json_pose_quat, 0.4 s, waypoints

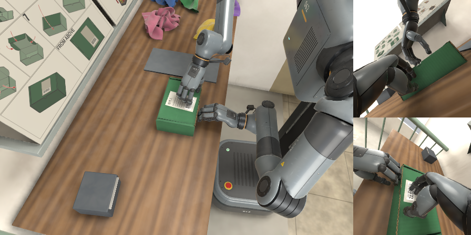R 413 -22 91, -2 -6 -100, 49 87 -6, 49, tips 17 14 124, 27 80 125, 6 77 125, -16 80 121. L 362 42 45, 77 -8 -64, -63 5 -77, 14, tips 17 -31 124, 25 -62 124, 6 -62 125, -14 -62 121. Base. Camera 425 581 808, 5 -56 -83, -99 -11 2
{"right": {"position": [0.413, -0.022, 0.091], "rotation": [0.001, -0.255, -0.966, 0.032], "gripper": 0.049, "thumb": [0.017, 0.014, 0.124], "index": [0.027, 0.080, 0.125], "middle": [0.006, 0.077, 0.125], "ring": [-0.016, 0.080, 0.121]}, "left": {"position": [0.362, 0.042, 0.045], "rotation": [0.282, -0.610, 0.668, -0.320], "gripper": 0.014, "thumb": [0.017, -0.031, 0.124], "index": [0.025, -0.062, 0.124], "middle": [0.006, -0.062, 0.125], "ring": [-0.014, -0.062, 0.121]}, "base": [0.000, 0.000, 0.000]}

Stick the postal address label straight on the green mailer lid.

{"right": {"position": [0.403, -0.024, 0.085], "rotation": [0.008, -0.254, -0.966, 0.039], "index": [0.027, 0.079, 0.125], "middle": [0.006, 0.080, 0.125]}, "left": {"position": [0.363, 0.042, 0.044], "rotation": [0.281, -0.610, 0.668, -0.320], "gripper": 0.015, "index": [0.025, -0.061, 0.124], "middle": [0.006, -0.063, 0.125]}}
